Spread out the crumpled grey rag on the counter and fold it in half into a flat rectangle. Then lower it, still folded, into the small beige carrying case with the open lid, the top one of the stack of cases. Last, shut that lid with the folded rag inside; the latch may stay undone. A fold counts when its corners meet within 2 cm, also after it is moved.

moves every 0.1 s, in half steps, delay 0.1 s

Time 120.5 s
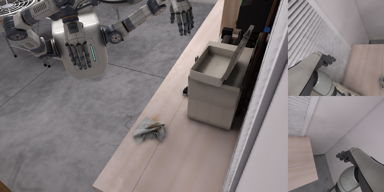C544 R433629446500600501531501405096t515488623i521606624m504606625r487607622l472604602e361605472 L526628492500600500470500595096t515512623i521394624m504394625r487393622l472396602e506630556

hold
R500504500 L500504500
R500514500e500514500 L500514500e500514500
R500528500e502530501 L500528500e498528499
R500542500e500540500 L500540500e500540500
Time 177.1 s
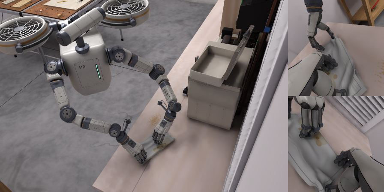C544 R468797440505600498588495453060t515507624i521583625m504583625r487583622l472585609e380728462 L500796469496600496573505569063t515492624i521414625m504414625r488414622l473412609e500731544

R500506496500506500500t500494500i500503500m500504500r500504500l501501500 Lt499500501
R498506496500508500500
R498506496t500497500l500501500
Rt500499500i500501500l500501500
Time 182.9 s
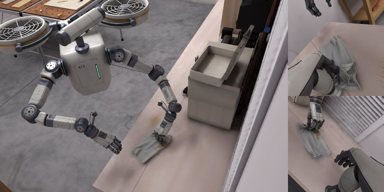C544 R435772439514599496596485476065t515507624i521586625m504587625r487588622l472590609e339713452 L500797468496600495572506569000t516459621i522447624m504449623r488450622l472448609e500731543

Lt503475488i497519492m501508497r500503500l500503500
hold
hold
L498506503t504473487i496519492m500508496
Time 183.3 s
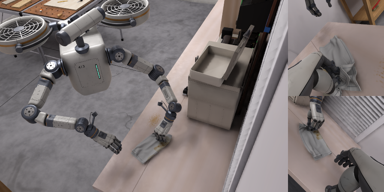C544 R435772439514599496596485476065t515507624i521586625m504587625r487588622l472590609e339713452 L500797469496600495572506569000t516460622i522449625m504450624r487453622l472451609e500731543

L496492500
L493470496i497520491m501509496
L490450494t504472486i496521490m502509496
L489442491t504471486m502509496
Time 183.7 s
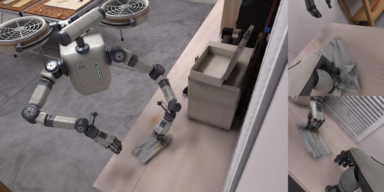C544 R436772439514599497596486476065t515507624i521586625m504587625r487588622l472590609e339713452 L499794468496600496573505568000t515460622i522449626m503451624r488453622l472451609e501730544

L490444489
L492450490m501510495
L493460493t504471485i497522490
L496476495
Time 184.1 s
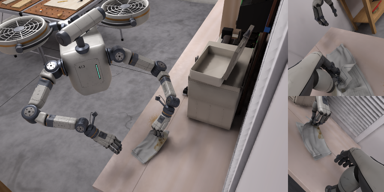C544 R435772439514599496596486476065t515507624i521586625m504587625r487588622l472590609e339713452 L497781466497600496573505568000t515459623i522448626m505450625r488453622l472451609e504725546

hold
L500500500t504470485m500511495
hold
Li497522489
